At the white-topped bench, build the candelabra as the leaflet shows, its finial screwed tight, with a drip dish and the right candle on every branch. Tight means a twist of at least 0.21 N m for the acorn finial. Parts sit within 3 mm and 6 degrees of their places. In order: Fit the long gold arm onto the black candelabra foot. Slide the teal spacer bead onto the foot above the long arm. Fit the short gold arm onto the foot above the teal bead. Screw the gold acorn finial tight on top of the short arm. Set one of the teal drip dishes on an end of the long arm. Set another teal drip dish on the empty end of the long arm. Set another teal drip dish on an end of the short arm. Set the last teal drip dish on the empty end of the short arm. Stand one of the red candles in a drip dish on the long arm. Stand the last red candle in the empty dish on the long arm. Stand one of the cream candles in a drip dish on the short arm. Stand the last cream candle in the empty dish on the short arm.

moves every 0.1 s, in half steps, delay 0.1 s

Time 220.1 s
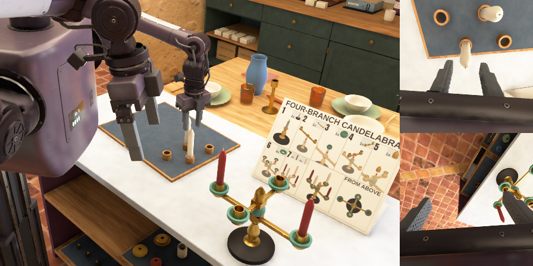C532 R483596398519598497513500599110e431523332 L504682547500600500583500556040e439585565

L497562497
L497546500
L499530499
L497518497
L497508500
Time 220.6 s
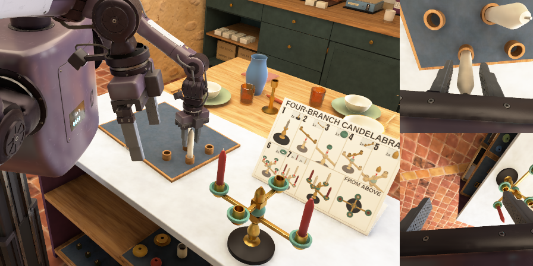C532 R483596398519598497513500599110e430523332 L504696547500600500583500555040e445585564

L497502500
hold
L497498497500500500460
hold
hold
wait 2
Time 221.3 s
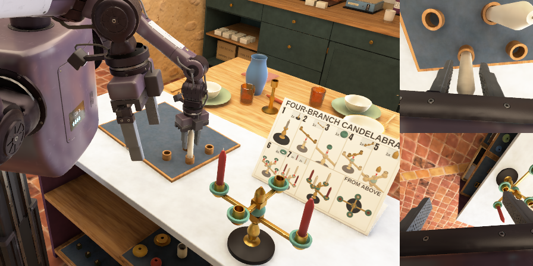C532 R483596398519598497513500599110e431523332 L504697547500600500583500556039e446585564

hold
hold
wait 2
L499492499
L499484499
L499472499
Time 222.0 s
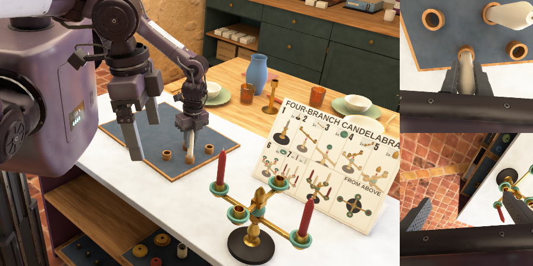C532 R483596398519598497513500599110e431523332 L504696547500600500583500556020e445585564

L499466499
L497464497
L499466493
L498470477
L498474456500500500500
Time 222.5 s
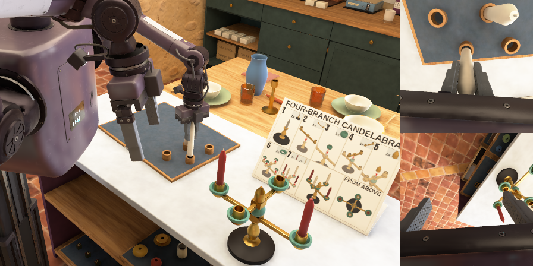C532 R483596398519598497513500599110e430523332 L504688547500600500583500556020e441585565

L498472429
L497468411
L495468402
L492470399
L494470398
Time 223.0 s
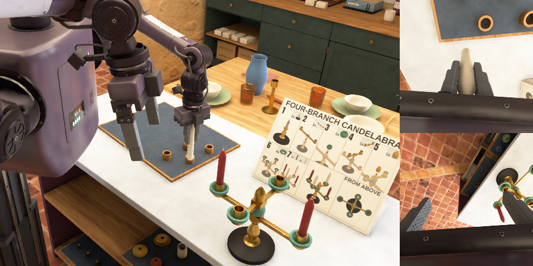C532 R483596398519598497513500599110e431523332 L504679524500600501583499556020e450584564

L496470401
Re500500503 L500468402e583484476
L506466400
L515462403
L516464402e598468444
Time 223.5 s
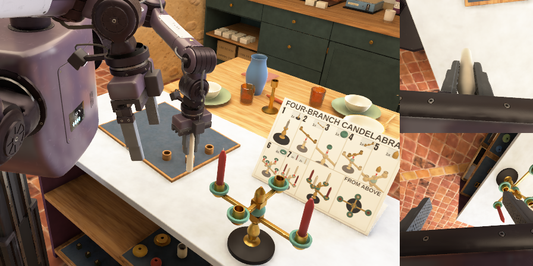C532 R483596398519598497513500599110e430523333 L504670497500600501583500556020e473580555

L522462405e594448431
L528458409e583442425
L535458411e570438420
L540458413e559444416
L544456417e546444417
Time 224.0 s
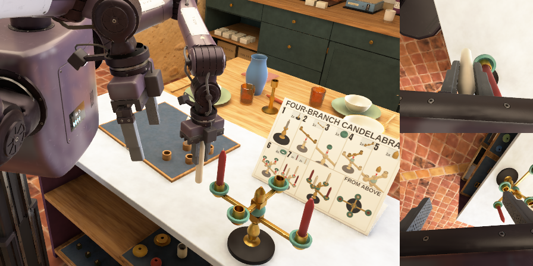C532 R483596398519598497513500599110e430523333 L513660471500600501583500556020e495564534

L548456419e538452420
L550458422e534470421
L550458422e529480422
L549460423e521472416
L545466427e513466416
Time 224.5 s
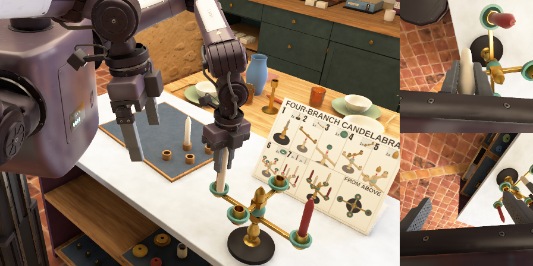C532 R483596398519598497513500599110e430523333 L527648448499600500583500556020e503554511

L535476441e509480432
L525488459e508496452
L514498477
L506502489
hold
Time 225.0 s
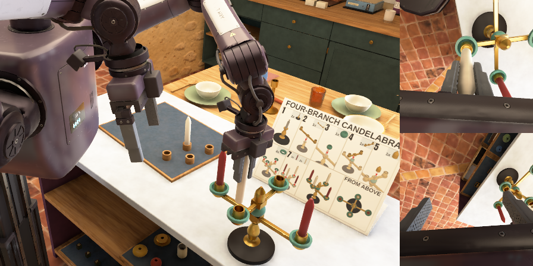C532 R483596397519598497513500599110e430523333 L535644435500600501583500556020e505551499

hold
L499498501
hold
hold
L497504503
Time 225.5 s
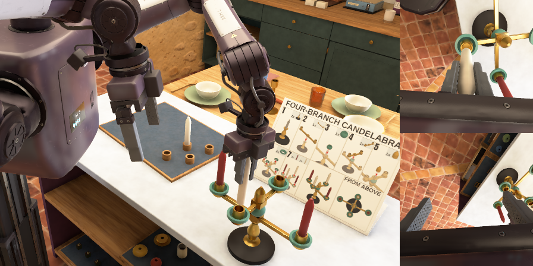C532 R483596397519598497513500599110e430523333 L535644435500600500583500556020e505551499

L497508503
L497508503
L497508503
L497508503
L497510503
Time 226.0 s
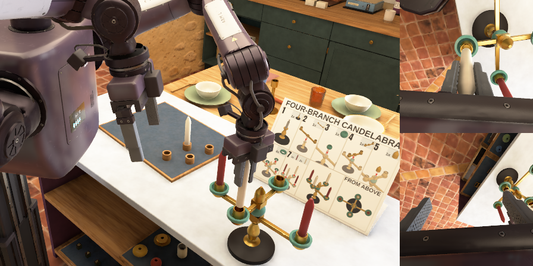C532 R483596398519598497513500599110e430523333 L535647435500600500583500556020e505553499

L497510503
L497508503
L499508501
L499508501
L499508501
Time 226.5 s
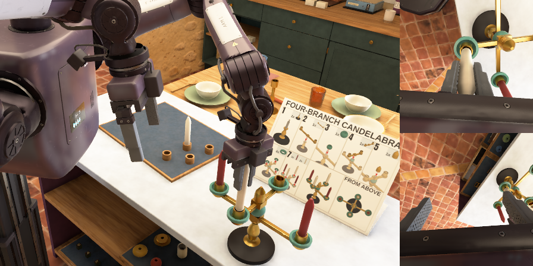C532 R483596398519598497513500599110e430523333 L535650435500600500583500556020e506554499

L497510503
L497510503
L499508501
L497508500
L497508500
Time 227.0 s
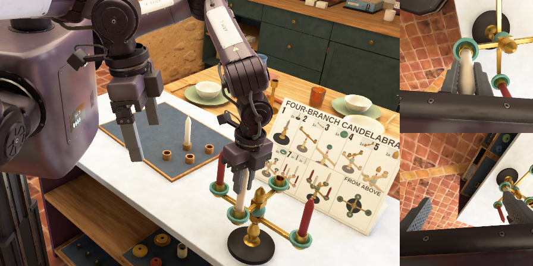C532 R483596398519598497513500599110e430523333 L535653435500600500583500556020e507556499

L499508501
L499508501
L499508501
L499508501
L497506500
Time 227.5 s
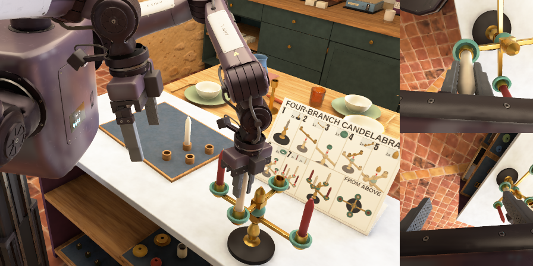C532 R483596398519598497513500599110e430523333 L535656435500600500583500556020e507558498

L497504500
L499502501
hold
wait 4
L497498503
hold
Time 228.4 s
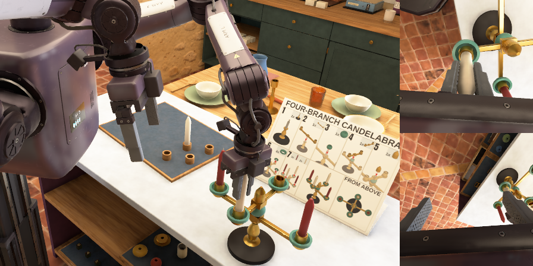C532 R483596398519598497513500599110e430523333 L535657435500600500583500556020e508558498

hold
hold
L499498501500500500513
hold
hold
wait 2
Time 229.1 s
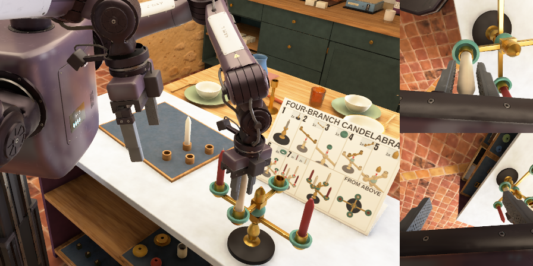C532 R483596398519598497513500599110e430523333 L535656435500600500583500556033e508558499

hold
L497494503
L497484503
L496482504
L494486508
L483496523e495492518
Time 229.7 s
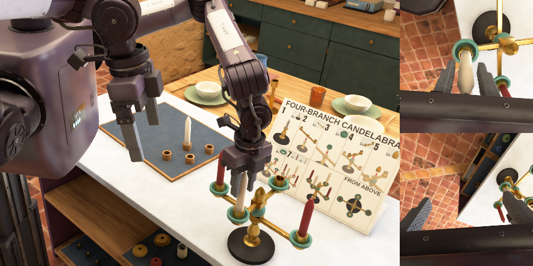C532 R483596397519598497513500599110e430523333 L535654436500600500583500556033e507557500

L467508544e491494541
L453516564
L443524577
L438528583
L437530582
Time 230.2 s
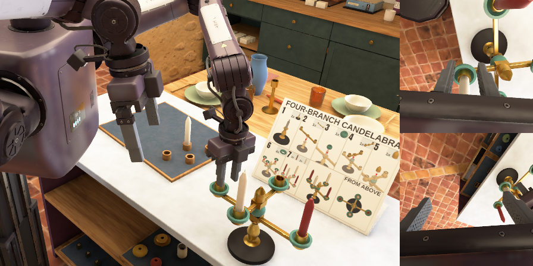C532 R483596398519598498513500599110e430523332 L524658451500600500583500556033e502558518

L437530582e465512575
L438528583e458512573
L442526585500500500507e449532581
L445526588e438548589
L452522593e422556590
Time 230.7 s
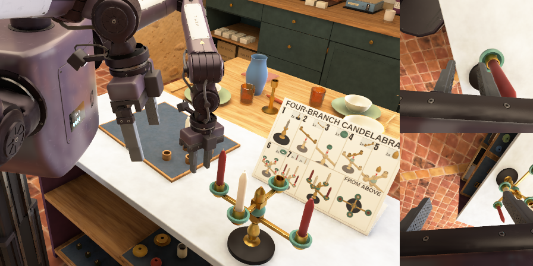C532 R483596398519598498513500599110e430523332 L508666475500600500583500556033e488565542

L459518597e404560587
L464514600e392552574
L470510600e381550562
L480506600
L486502604
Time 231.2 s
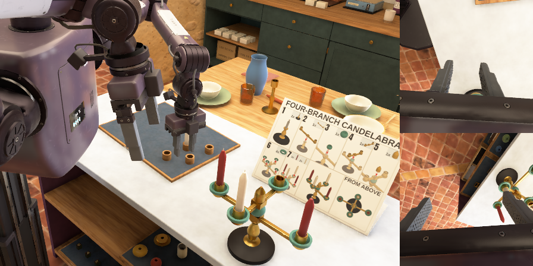C532 R483596398519598497513500599110e430523333 L498671503500600499583500556040e456582562

Re501496501 L495496605e399532516
L501492605e425504506
L507490609e440492503
L513486607e459486502
L515486603e474480502
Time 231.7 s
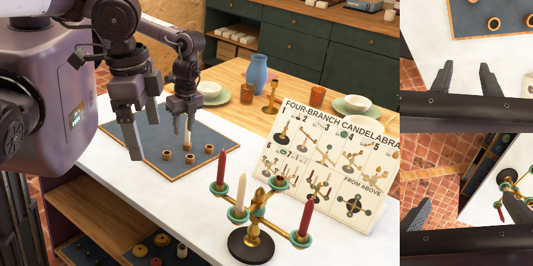C532 R483596398519598497513500599110e430523333 L498669533500600499583500556040e434584565

Re500498503 L513490604e486476499
Re507502499 L512494603e494474500
L509500600e501474499
L503506584e507478499
L497512559e507484499
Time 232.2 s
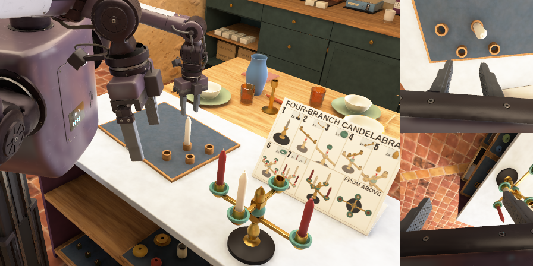C532 R483596398519598497513500599110e431523332 L502668559500600499583500556040e432579564

L494514535
L491514517
L494508505
hold
hold
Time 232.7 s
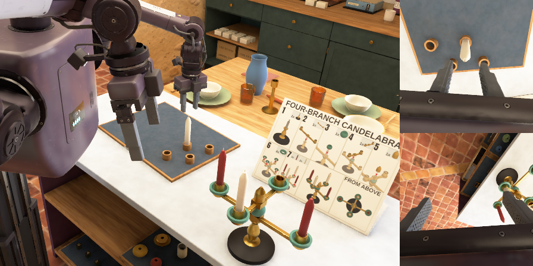C532 R483596398519598497513500599110e431523332 L501672569500600500583500556040e432577564

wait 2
L497498497
L497498494
hold
L497498497
hold
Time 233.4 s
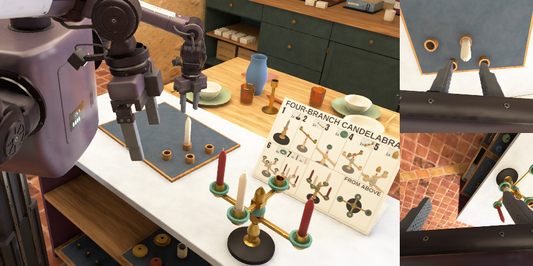C532 R483596398519598497513500599110e431523332 L501672568500600500583500556040e432577564

hold
L496516498
L496534498
L499552499
L500566497
L497568497
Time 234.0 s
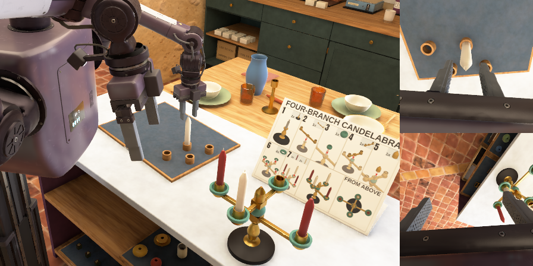C532 R483596398519598497513500599110e431523332 L501684568500600500583500556040e437578565

L497562497
L499546499
L499530499
L497518497
L497508497
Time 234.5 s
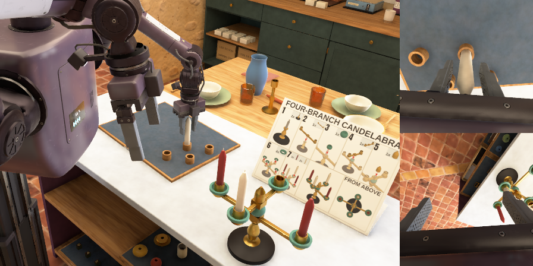C532 R483596398519598497513500599110e431523332 L501696568500600500583500556040e442580565

L496502498
hold
L499498499
L499498499500500500460
hold
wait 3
